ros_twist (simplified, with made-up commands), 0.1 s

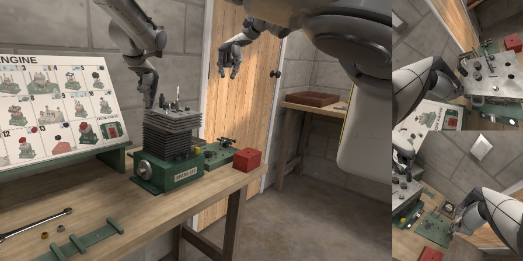R 592 -247 352, 0 0 -100, 100 0 0, 12, tips 15 31 134, 17 70 135, 7 47 80, -11 43 71. L 698 17 255, 0 0 -100, -52 85 0, 0, tips 17 -40 134, 17 -62 135, 7 -48 72, -11 -44 63. Base. Camera 43 512 422, 64 -71 -29, -73 -68 6

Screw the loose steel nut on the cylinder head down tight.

right_twist: {linear: {x: -0.007, y: -0.008, z: 0.002}, angular: {x: 0.00, y: 0.00, z: 0.00}}
right_gripper: {position: 0.012}
right_thumb: {thumb_x: 0.000, thumb_y: 0.000, thumb_z: 0.000}
right_index: {index_x: 0.000, index_y: 0.000, index_z: 0.000}
right_middle: {middle_x: 0.000, middle_y: 0.000, middle_z: 0.000}
right_ring: {ring_x: 0.000, ring_y: 0.000, ring_z: 0.000}
left_twist: {linear: {x: -0.012, y: -0.008, z: -0.001}, angular: {x: 0.01, y: 0.00, z: 1.27}}
left_gripper: {position: 0.000}
left_thumb: {thumb_x: -0.002, thumb_y: 0.015, thumb_z: -0.001}
left_index: {index_x: -0.001, index_y: -0.017, index_z: -0.003}
left_middle: {middle_x: 0.000, middle_y: 0.000, middle_z: 0.000}
left_ring: {ring_x: 0.000, ring_y: 0.000, ring_z: 0.000}
cmd_vel: {linear: {x: 0.000, y: 0.000}, angular: {z: 0.00}}
